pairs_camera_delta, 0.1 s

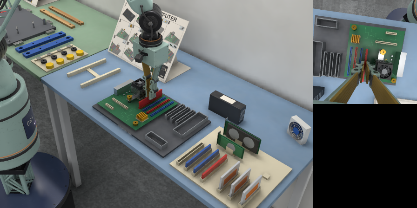R -23 -45 1524, -1 79 61, -71 -43 55, 6. Base. Camera 1744, 1 -79 -61

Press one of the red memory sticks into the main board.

position x=+0 y=+2 z=+2 rotation rx=+0.0 ry=+0.0 rz=-0.2 grip=-6 | base forward=+0 left=+0 turn_left=+0.0
